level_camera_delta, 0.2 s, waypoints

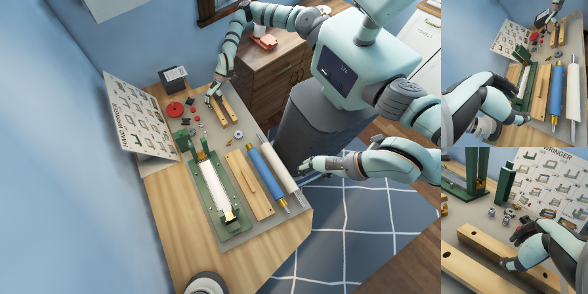R -69 811 646, 17 92 -36, -91 0 -42, 34, tips 13 16 104, 18 62 105, 3 62 105. L 228 559 196, 0 100 0, 96 0 -28, 41, tips 13 -12 105, 18 -66 106, 3 -65 105. Base. Camera 875, -5 89 45, 100 6 0

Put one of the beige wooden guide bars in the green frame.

R500515500500500500501t501501500i500500500m500500500 L500500500500500500501t500500500i500499500m500500500 B500500500
